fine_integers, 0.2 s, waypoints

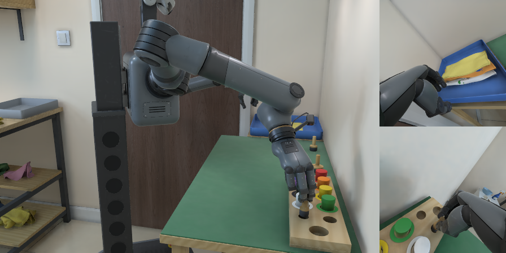R 309 -633 844, 17 -11 -98, -25 -97 7, 5, tips 17 36 124, 25 59 125, 6 55 125, -13 42 59. L 571 244 876, 17 -1 -99, -99 4 -17, 37, tips 17 -20 124, 26 -73 125, 6 -73 125, -15 -73 121. Base. Camera -157 -1297 1220, 26 93 -26, 96 -27 -1
30906,-63306,84391,30120,-3751,2730,473,1742,3571,12367,2456,5888,12484,560,5500,12454,-1343,4190,5860,57057,24405,87592,-20893,21805,-1796,3662,1685,-2023,12373,2592,-7320,12478,560,-7349,12475,-1495,-7340,12102,0,0,0

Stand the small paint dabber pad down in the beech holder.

30913,-63312,84176,30117,-3746,2717,0,1903,4110,12233,2458,5397,12339,560,5427,12431,-1355,4187,5871,57046,24413,87612,-20894,21806,-1797,3678,1692,-2000,12375,2626,-7323,12477,560,-7355,12471,-1532,-7342,12099,-3,-1,0
